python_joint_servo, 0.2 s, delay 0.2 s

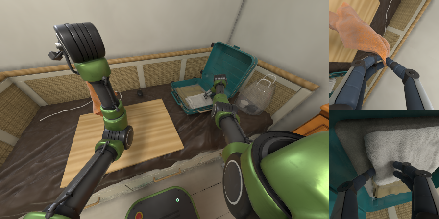R joints 35 62 32 -16 -64 -117, 725 -642 81, 30 19 -93, -6 98 18, 39, tips 0 -28 146, 12 27 146, -12 28 146. L joints -23 60 118 -46 -94 -167, 642 130 540, 71 16 -69, 58 42 69, 0, tips 0 9 146, 12 -7 147, -12 -5 147. Torso joints 237. Base. Head -18 46. Camera 111 -27 722, 66 -21 -72, -31 -95 0
right.servo_j([0.603, 1.086, 0.566, -0.276, -1.124, -2.045])
right.gripper.move(0.039)
right.move_thumb(0.000, -0.028, 0.146)
right.move_index(0.012, 0.027, 0.146)
right.move_middle(-0.012, 0.028, 0.146)
left.servo_j([-0.404, 1.053, 2.068, -0.806, -1.635, -2.913])
left.gripper.move(0.000)
left.move_thumb(0.000, 0.009, 0.146)
left.move_index(0.012, -0.007, 0.147)
left.move_middle(-0.012, -0.005, 0.147)
torso.move(0.237)
base.move(0.000, 0.000, 0.000)
head.move(-0.313, 0.803)

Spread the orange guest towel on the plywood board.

right.servo_j([0.611, 1.086, 0.581, -0.270, -1.136, -2.057])
right.gripper.move(0.038)
right.move_middle(-0.012, 0.027, 0.146)
left.move_thumb(0.000, -0.023, 0.126)
left.move_index(0.012, 0.018, 0.133)
left.move_middle(-0.012, 0.018, 0.134)
